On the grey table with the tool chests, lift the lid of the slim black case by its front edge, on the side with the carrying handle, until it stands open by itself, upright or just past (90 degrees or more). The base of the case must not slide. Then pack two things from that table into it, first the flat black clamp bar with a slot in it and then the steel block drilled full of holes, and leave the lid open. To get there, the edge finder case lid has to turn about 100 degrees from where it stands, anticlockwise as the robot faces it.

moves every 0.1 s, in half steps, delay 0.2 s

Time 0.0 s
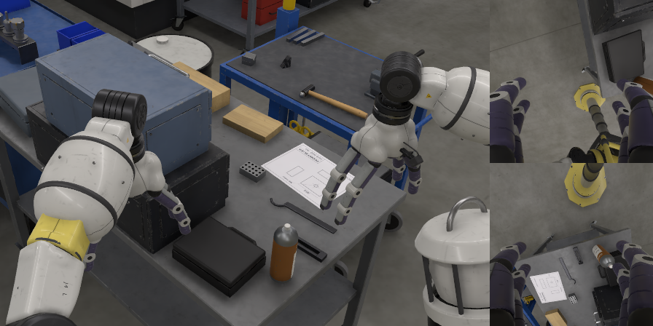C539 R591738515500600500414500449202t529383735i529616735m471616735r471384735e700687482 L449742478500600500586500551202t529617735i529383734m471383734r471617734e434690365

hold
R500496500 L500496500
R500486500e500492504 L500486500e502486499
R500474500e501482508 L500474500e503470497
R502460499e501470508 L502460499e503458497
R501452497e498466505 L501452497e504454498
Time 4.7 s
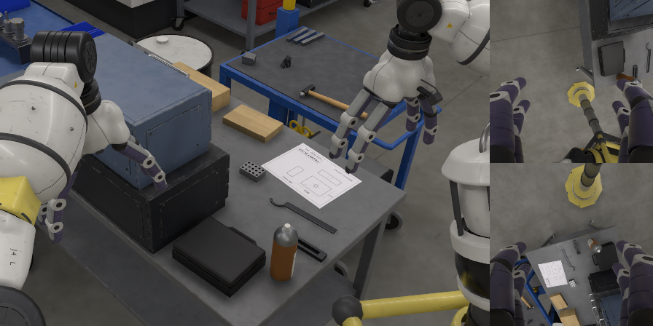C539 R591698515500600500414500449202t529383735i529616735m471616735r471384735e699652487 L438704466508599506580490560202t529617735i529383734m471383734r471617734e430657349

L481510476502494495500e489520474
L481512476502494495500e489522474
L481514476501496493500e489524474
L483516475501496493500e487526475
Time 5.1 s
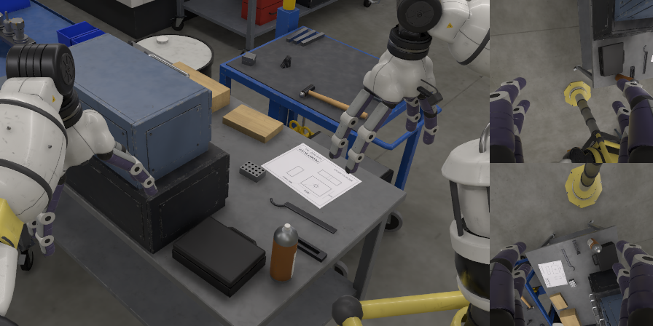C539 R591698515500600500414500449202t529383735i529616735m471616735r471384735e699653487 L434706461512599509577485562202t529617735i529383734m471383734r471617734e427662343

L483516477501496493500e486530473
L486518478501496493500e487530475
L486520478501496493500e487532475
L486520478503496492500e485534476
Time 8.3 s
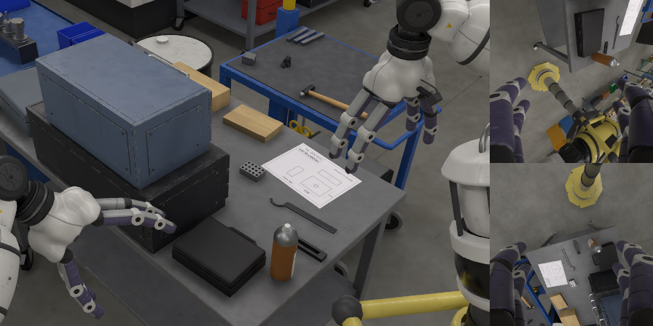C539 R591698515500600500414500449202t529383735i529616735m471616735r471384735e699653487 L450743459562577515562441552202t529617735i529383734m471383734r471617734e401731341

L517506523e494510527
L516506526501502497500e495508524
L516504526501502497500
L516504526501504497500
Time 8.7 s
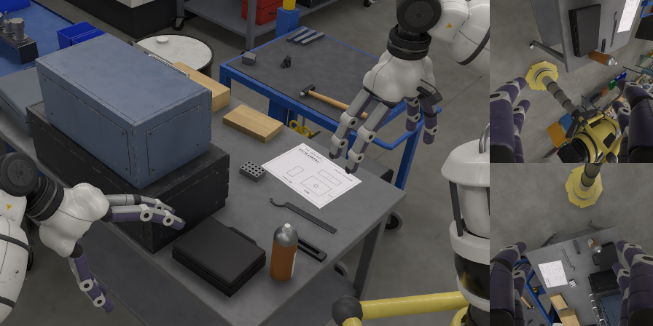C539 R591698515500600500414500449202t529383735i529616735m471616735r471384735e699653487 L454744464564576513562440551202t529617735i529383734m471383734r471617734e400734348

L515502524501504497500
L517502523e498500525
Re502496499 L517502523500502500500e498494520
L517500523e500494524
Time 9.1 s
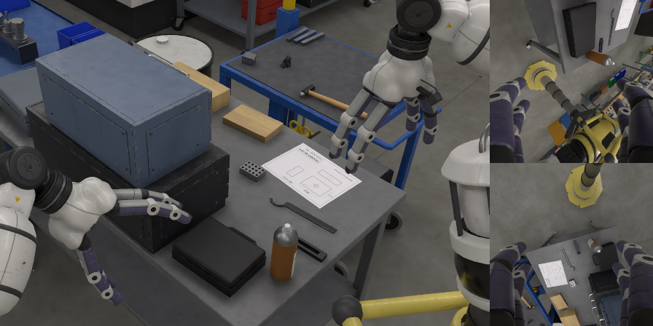C539 R591698515500600500414500449202t529383735i529616735m471616735r471384735e699653487 L457745469566575511562438549202t529617735i529383734m471383734r471617734e399736355

L518500527500502500500e500494526
L520498531500504500500e500488530
L521498528e503484531
L519498522501502502500e500488526
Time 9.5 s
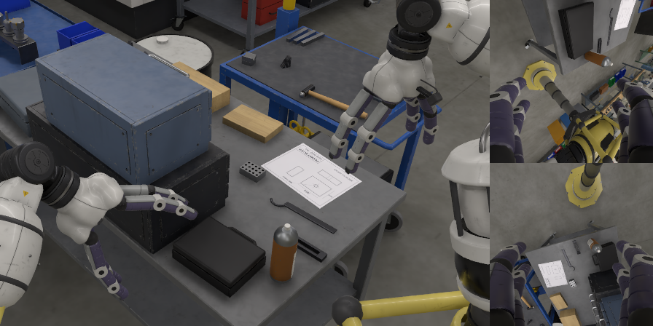C539 R591698515500600500414500449202t529383735i529616735m471616735r471384735e699652487 L460745474566574510562438548202t529617735i529383734m471383734r471617734e399735359

L514496518501500502500e502488519
L513496520501500502500e502482519
L512496519502502504500
L512496517
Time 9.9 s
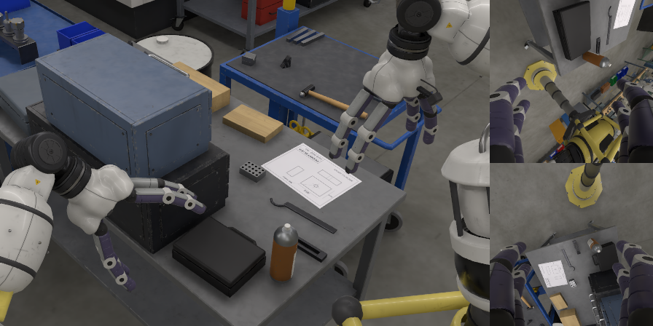C539 R591698515500600500414500449202t529383735i529616735m471616735r471384735e699652487 L464745478565575508564439547202t529617735i529383734m471383734r471617734e398732365

L512496517500500504500e502486519
L512496517e502482514
L511494515500500504500e503478516
L508494514e503480516
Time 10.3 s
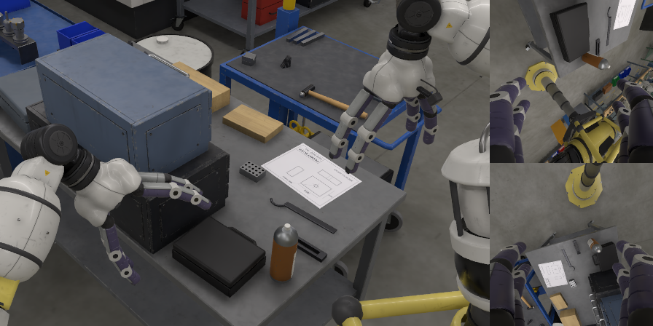C539 R591698515500600500414500449202t529383735i529616735m471616735r471384735e699652487 L467744482563577507566441546202t529617735i529383734m471383734r471617734e399729370

L508494514500500504500e503480512
L507496512500500504500e503482512
L507494512502500504500e503478507
L505492511502500504500e503478507
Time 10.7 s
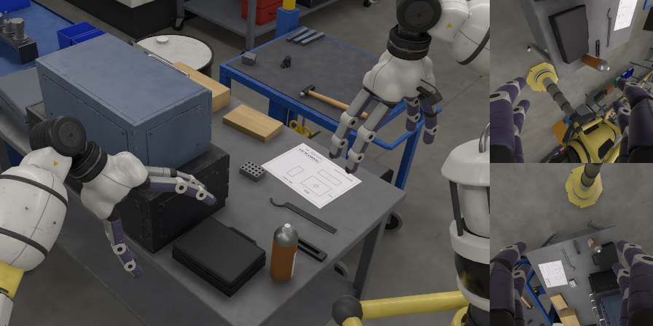C539 R591698515500600500414500449202t529383735i529616735m471616735r471384735e699652487 L469743485561579506568443547202t529617735i529383734m471383734r471617734e399725373

L504492509500500504500e503482507
L502494510500498504500e503482507
L502494510500498504500e503480503
L503494507500500504500e504478505
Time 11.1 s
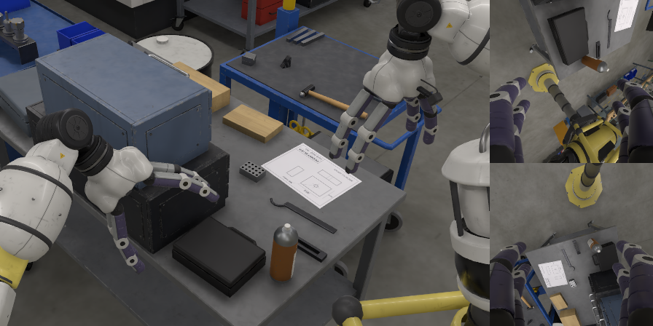C539 R591698515500600500414500449202t529383735i529616735m471616735r471384735e699652487 L470741487559580506570445546202t529617735i529383734m471383734r471617734e400720375

L503494507501500506500e504480505
L501494508e503484503
L501494506500498504500e503484503
R500500500 L500494504500498504500e503484503
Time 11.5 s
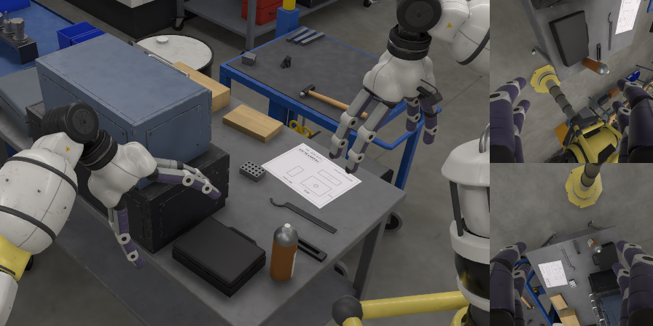C539 R591698515500600500414500449202t529383735i529616735m471616735r471384735e699652487 L470740489556582506571448547202t529617735i529383734m471383734r471617734e401716377

L500494504e503484503
L500494504502500504500e504482498
L498496505502498504500
L498494505500498504500
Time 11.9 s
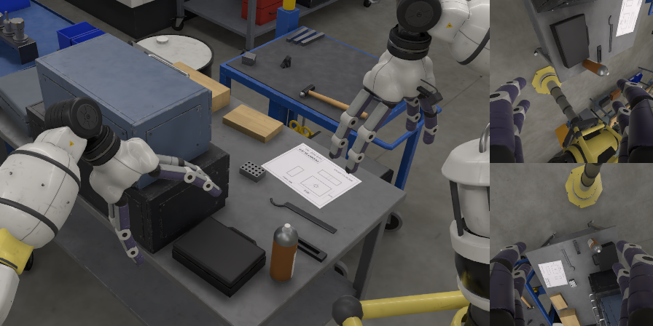C539 R592698515500600500414500449202t529383735i529616735m471616735r471384735e699652487 L470739491554584507572450548202t529617735i529383734m471383734r471617734e402712378

L499496503e503488503
L499494503e504484498
L499494503501498502500e503486497
L499496503502498504500e503488497
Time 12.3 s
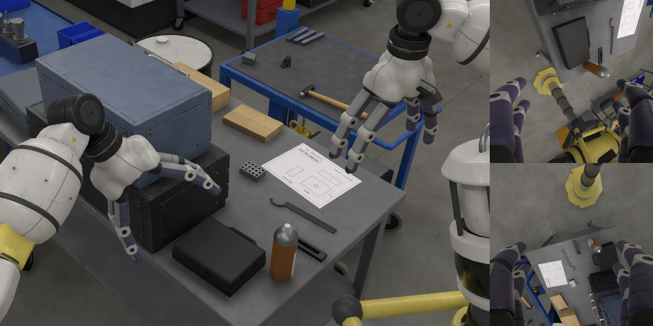C539 R591698515500600500414500449202t529383735i529616735m471616735r471384735e699652487 L469738491552585507573451548202t529617735i529383734m471383734r471617734e403709378

L499498503
L499496503501500502500
L496496502499498503500
hold
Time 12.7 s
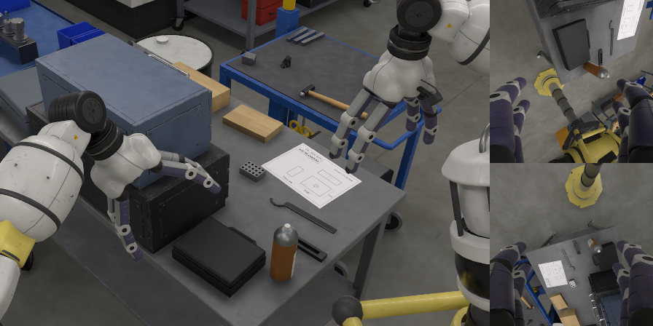C539 R592698515500600500414500449202t529383735i529616735m471616735r471384735e699652487 L469737492551586508573452549202t529617735i529383734m471383734r471617734e403707377

hold
Le502492499
L498498501
hold
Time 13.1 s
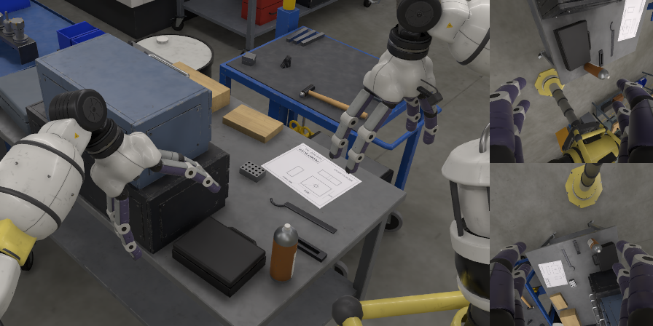C539 R591698515500600500414500449202t529383735i529616735m471616735r471384735e699652487 L469737492550586508573453549202t529617735i529383734m471383734r471617734e403706378

L500498500501500502500
hold
hold
R491498500 L513514516500498504500t500498500i500503500m500503500r500497500
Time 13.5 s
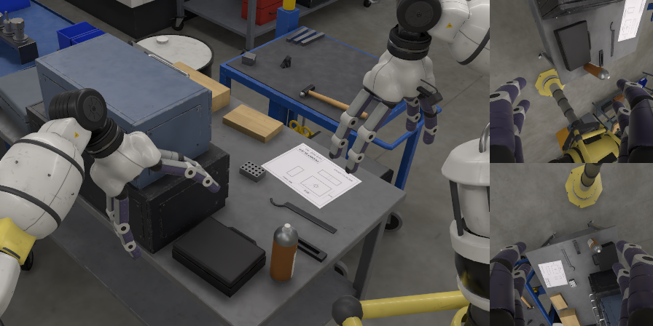C539 R591698515500600500414500449202t529383735i529616735m471616735r471384735e699652487 L468737492549587508574454549202t529617735i529383734m471383734r471617734e404705378

R484498494e487486484 L528528534498494510500t500488500i500512500m500512500r500488500
R499500477e505472472 L544548551496490515500t500488500i500512500m500512500r500488500
R517502460e531474476 L552560560495486519500t500497501i500502501m500502501r500498501
R523498457 L558568562494484527500t500494502i500512503m500512503r500488503
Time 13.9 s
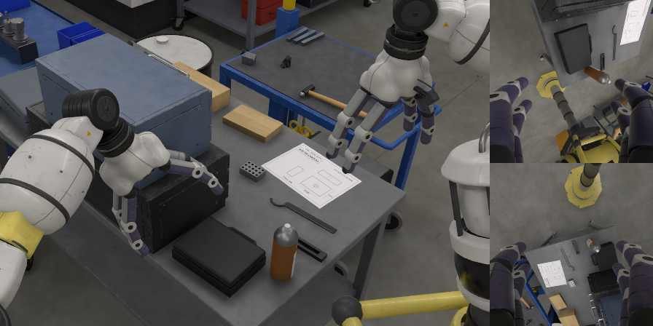C539 R590698514500600500414500449202t529383735i529616735m471616735r471384735e698651486 L472741497545589508574458552192t529609735i529391735m471391735r471608735e405703381

R516498471 L558572564493482529500t500501500i500502500m500502500r500498500e540438576
R505500487 L554580564493482529500t500499499i500501499m500501499r500499499e549436581
L551582561493482529500t500501499i500497499m500497499r500503499
R500502500 L549582557494482527500t500490501i500514502m500514502r500486502
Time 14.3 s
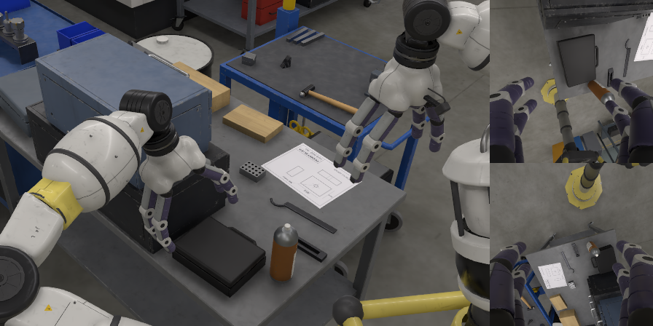C539 R593697507500600501414501449202t529383735i529616735m471616735r471384735e703647482 L483756510527596506574476563180t529605736i529399736m471399736r471601736e412692396

L551584556493484525500t500500499i500499499m500499499r500501499
L545586553493486523500t500493501i500508501m500508501r500492501e556494604
L538580547495488519500t500504499i500492498m500492498r500508498e549508592
L527566532497490514500
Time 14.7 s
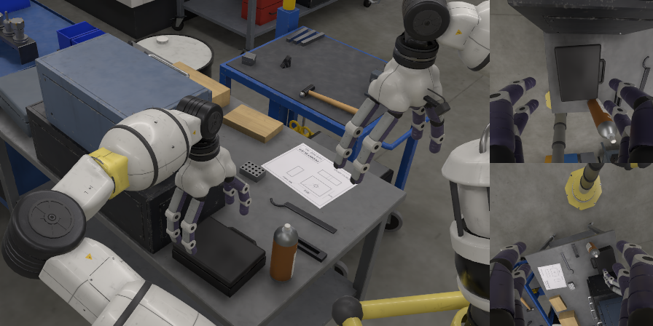C539 R593698507500600500414500449202t529383735i529616735m471616735r471384735e703647482 L493774522507600500568495573173t529601735i529402736m471402736r471598736e426681418

L517544519500494509500
L508520508i500497499m500497499r500503499
hold
hold
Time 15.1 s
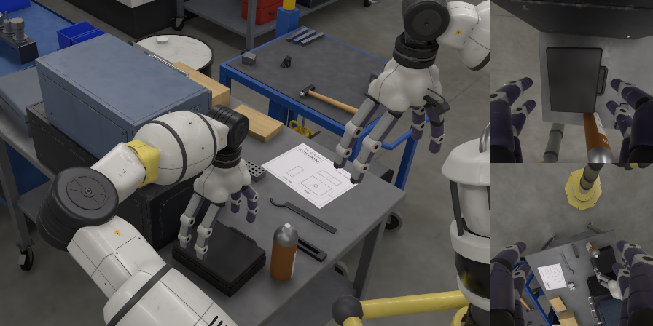C539 R593698507500600500414500449202t529383735i529616735m471616735r471384735e703647482 L498786528497600495563505578180t529603735i529397735m471397735r471603735e436682434

hold
L499520498
L499540498
L499554498
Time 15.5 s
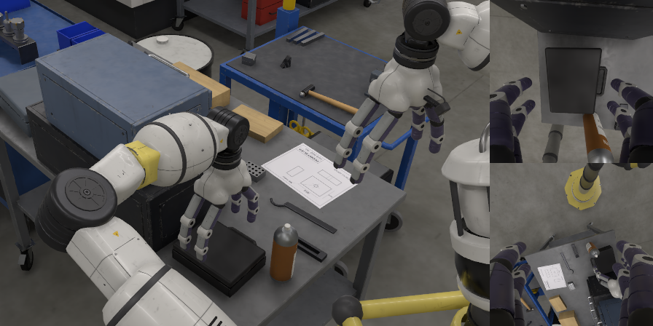C539 R593698507500600500414500449202t529383735i529616735m471616735r471384735e703647482 L498786528497600497563504577181t529604735i529396735m471396735r471604735e435682434

L500554500e489534509
L499548498e482546510
L499542498
L498530501
